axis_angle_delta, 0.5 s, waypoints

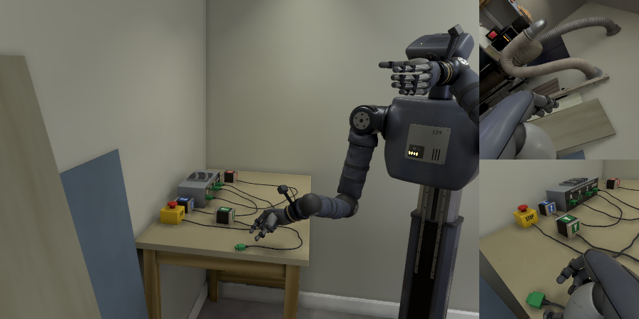R 477 -395 53, 60 -35 -72, -51 -86 0, 25, tips 15 19 124, 15 75 126, 6 43 74, -10 40 66, -21 39 59. L 474 4 607, 63 -77 2, -77 -62 14, 96, tips 15 12 123, 21 -106 124, 4 -106 125, -13 -107 122, -28 -104 102. Base. Camera 1421 398 614, -71 -66 -24, -68 73 2

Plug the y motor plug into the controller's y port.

right position: 2.8 -1.8 -3.1; rotation: -0.52 0.85 0.07 0.5; gripper: 2.0; thumb: 0.0 0.4 0.0; index: 0.1 -0.5 0.0; middle: 0.0 0.0 0.0; ring: 0.0 0.0 0.0; little: 0.0 0.0 0.0
left position: 0.0 0.0 0.0
base: 0.0 0.0 0.0
